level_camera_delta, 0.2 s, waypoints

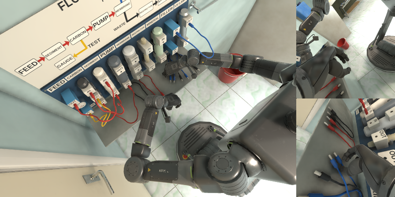R 36 955 549, -19 95 25, -94 -10 -31, 21, tips 15 29 124, 24 65 125, 6 65 125, -10 40 66, -21 40 59. L 47 910 300, 0 100 1, -89 0 -46, 21, tips 15 -29 124, 24 -65 125, 6 -65 125, -10 -40 66, -21 -39 59. Base. Camera 972, -10 92 37, 99 11 0

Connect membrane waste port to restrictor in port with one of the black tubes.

R492498495500500500499t500501500l499500499 L500500500500500500501t500500500i500500500m500500500r500500500l500500500 B500500500
